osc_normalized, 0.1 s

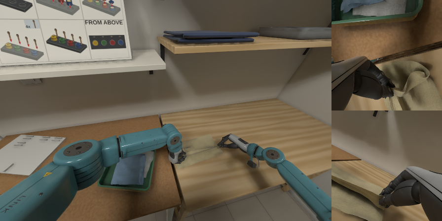R 463 -406 46, 37 39 -85, 91 4 41, 0, tips 15 45 125, 22 52 126, 3 46 125. L 456 -175 46, 28 -72 -64, 41 -51 75, 0, tips 11 -43 125, 21 -49 125, 3 -52 126. Base. Head -12 38. Camera 161 -18 593, 77 -16 -62, -21 -98 0

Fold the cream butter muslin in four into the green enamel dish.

[-0.021, -0.005, -0.024, 0.007, -0.015, -0.018, 1.00, 0.000, 0.000, 0.000, 0.000, 0.000, 0.000, 0.000, 0.000, 0.000, -0.019, 0.000, -0.021, -0.004, -0.031, -0.034, 1.00, 0.000, 0.000, 0.000, 0.000, 0.000, 0.000, 0.000, 0.000, 0.000, 0.000, 0.000, 0.000, 0.000, 0.000]
